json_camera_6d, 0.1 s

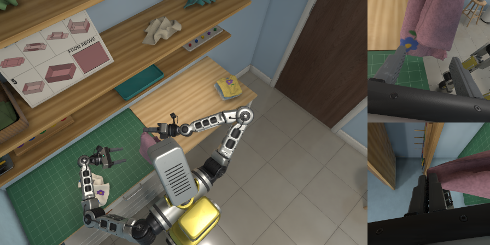R -192 39 1198, -98 0 20, 19 25 95, 4. L -354 186 1342, 86 -11 50, 38 79 -47, 66. Base. Camera 2303, -3 -50 -86
{"right": {"position": [-0.192, 0.039, 1.198], "rotation": [0.049, -0.968, 0.248, 0.189, 0.252, 0.949], "gripper": 0.004}, "left": {"position": [-0.354, 0.186, 1.342], "rotation": [0.349, -0.599, -0.721, 0.381, 0.793, -0.475], "gripper": 0.066}, "base": [0.000, 0.000, 0.000]}

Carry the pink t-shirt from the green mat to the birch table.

{"right": {"position": [-0.192, 0.039, 1.198], "rotation": [0.049, -0.968, 0.247, 0.189, 0.252, 0.949], "gripper": 0.005}, "left": {"position": [-0.354, 0.186, 1.341], "rotation": [0.349, -0.599, -0.721, 0.381, 0.793, -0.475], "gripper": 0.066}, "base": [0.000, 0.000, 0.000]}
